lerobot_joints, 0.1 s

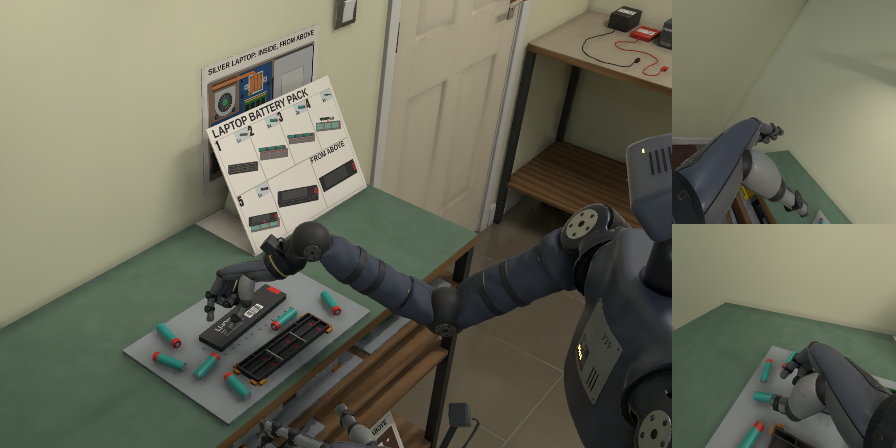R joints 41 13 -7 85 17 -75 51, 716 -225 110, 32 50 -81, 84 -54 0, 15, tips 15 26 125, 15 68 125, 6 44 74, -10 40 66, -21 39 60. L joints 20 17 9 133 35 -63 70, 550 205 315, 59 -79 -17, -80 -55 -23, 96, tips 15 12 123, 21 -106 124, 4 -106 125, -13 -107 122, -28 -104 102. Torso joints 630. Camera 554 959 1113, -2 -83 -55, -100 -1 7
{"right_j1.pos": 40.7, "right_j2.pos": 13.4, "right_j3.pos": -6.6, "right_j4.pos": 85.4, "right_j5.pos": 16.7, "right_j6.pos": -74.9, "right_j7.pos": 51.5, "right_grip.pos": 16, "right_thumb_x.pos": 14.9, "right_thumb_y.pos": 25.6, "right_thumb_z.pos": 124.6, "right_index_x.pos": 15.3, "right_index_y.pos": 67.5, "right_index_z.pos": 125.3, "right_middle_x.pos": 6.1, "right_middle_y.pos": 43.6, "right_middle_z.pos": 74.2, "right_ring_x.pos": -9.6, "right_ring_y.pos": 40.3, "right_ring_z.pos": 66.4, "right_little_x.pos": -21.4, "right_little_y.pos": 39.1, "right_little_z.pos": 60.0, "left_j1.pos": 20.1, "left_j2.pos": 16.6, "left_j3.pos": 9.4, "left_j4.pos": 132.8, "left_j5.pos": 35.4, "left_j6.pos": -63.4, "left_j7.pos": 70.1, "left_grip.pos": 100, "left_thumb_x.pos": 15.0, "left_thumb_y.pos": 12.0, "left_thumb_z.pos": 123.1, "left_index_x.pos": 21.1, "left_index_y.pos": -105.6, "left_index_z.pos": 124.2, "left_middle_x.pos": 4.0, "left_middle_y.pos": -106.2, "left_middle_z.pos": 125.3, "left_ring_x.pos": -12.6, "left_ring_y.pos": -106.9, "left_ring_z.pos": 121.5, "left_little_x.pos": -28.2, "left_little_y.pos": -104.4, "left_little_z.pos": 102.2, "t1.pos": 630.0}

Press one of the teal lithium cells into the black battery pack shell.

{"right_j1.pos": 43.0, "right_j2.pos": 12.5, "right_j3.pos": -9.7, "right_j4.pos": 76.4, "right_j5.pos": 17.9, "right_j6.pos": -70.0, "right_j7.pos": 45.7, "right_grip.pos": 16, "right_thumb_x.pos": 14.7, "right_thumb_y.pos": 25.2, "right_thumb_z.pos": 124.3, "right_index_x.pos": 15.0, "right_index_y.pos": 67.9, "right_index_z.pos": 124.8, "right_middle_x.pos": 6.1, "right_middle_y.pos": 43.5, "right_middle_z.pos": 74.2, "right_ring_x.pos": -9.7, "right_ring_y.pos": 40.3, "right_ring_z.pos": 66.4, "right_little_x.pos": -21.2, "right_little_y.pos": 39.1, "right_little_z.pos": 60.0, "left_j1.pos": 20.1, "left_j2.pos": 16.6, "left_j3.pos": 9.4, "left_j4.pos": 132.8, "left_j5.pos": 35.5, "left_j6.pos": -63.3, "left_j7.pos": 70.1, "left_grip.pos": 100, "left_thumb_x.pos": 15.0, "left_thumb_y.pos": 12.0, "left_thumb_z.pos": 123.1, "left_index_x.pos": 21.1, "left_index_y.pos": -105.6, "left_index_z.pos": 124.2, "left_middle_x.pos": 4.0, "left_middle_y.pos": -106.2, "left_middle_z.pos": 125.3, "left_ring_x.pos": -12.6, "left_ring_y.pos": -106.9, "left_ring_z.pos": 121.5, "left_little_x.pos": -28.2, "left_little_y.pos": -104.4, "left_little_z.pos": 102.2, "t1.pos": 630.0}
